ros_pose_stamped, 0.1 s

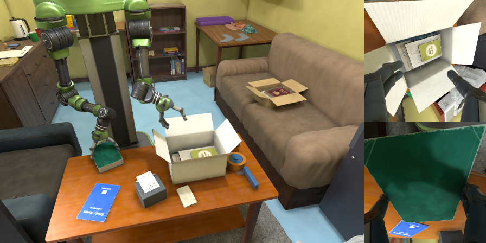R 361 -139 39, 26 3 -96, -14 99 -1, 126, tips 0 -80 142, 12 75 145, -12 75 145. L 573 231 287, 24 40 -88, 45 76 47, 89, tips 0 54 145, 12 -53 147, -12 -53 147. Base. Camera 1460 -109 956, -75 32 -58, 40 92 -2
right_pose: {position: {x: 0.3615, y: -0.1392, z: 0.0394}, orientation: {x: -0.068, y: 0.989, z: 0.006, w: 0.133}}
right_gripper: {position: 0.1261}
right_thumb: {thumb_x: 0.0000, thumb_y: -0.0798, thumb_z: 0.1420}
right_index: {index_x: 0.0115, index_y: 0.0754, index_z: 0.1448}
right_middle: {middle_x: -0.0115, middle_y: 0.0751, middle_z: 0.1455}
left_pose: {position: {x: 0.5731, y: 0.2313, z: 0.2865}, orientation: {x: 0.255, y: 0.936, z: 0.233, w: 0.064}}
left_gripper: {position: 0.0891}
left_thumb: {thumb_x: 0.0000, thumb_y: 0.0536, thumb_z: 0.1455}
left_index: {index_x: 0.0115, index_y: -0.0525, index_z: 0.1469}
left_middle: {middle_x: -0.0115, middle_y: -0.0528, middle_z: 0.1466}
base: {forward: 0.0000, left: 0.0000, turn_left: 0.000}

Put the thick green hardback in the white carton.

right_pose: {position: {x: 0.3482, y: -0.1371, z: 0.0351}, orientation: {x: -0.062, y: 0.989, z: 0.017, w: 0.130}}
right_gripper: {position: 0.1230}
right_thumb: {thumb_x: 0.0000, thumb_y: -0.0443, thumb_z: 0.1509}
right_index: {index_x: 0.0115, index_y: 0.0549, index_z: 0.1508}
right_middle: {middle_x: -0.0115, middle_y: 0.0510, middle_z: 0.1515}
left_pose: {position: {x: 0.5730, y: 0.2313, z: 0.2866}, orientation: {x: 0.255, y: 0.936, z: 0.233, w: 0.064}}
left_gripper: {position: 0.0897}
left_thumb: {thumb_x: 0.0000, thumb_y: 0.0537, thumb_z: 0.1454}
left_index: {index_x: 0.0115, index_y: -0.0520, index_z: 0.1467}
left_middle: {middle_x: -0.0115, middle_y: -0.0533, middle_z: 0.1467}
